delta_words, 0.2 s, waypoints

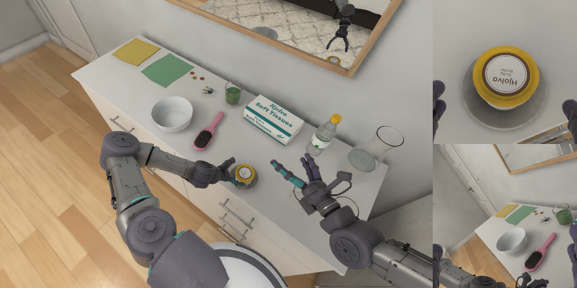R 154 394 212, -42 7 90, 83 43 35, 83, tips 0 -50 96, 8 49 97, -8 49 97. L 66 684 324, 62 70 35, 48 2 -88, 81, tips 0 46 96, 8 -46 97, -8 -46 97. Camera 782, 0 84 54, 100 0 0

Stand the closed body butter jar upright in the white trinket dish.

R right 0 L left 22 up 25 near 12 tipaway 0 close 1t500500500i500500500m500500500
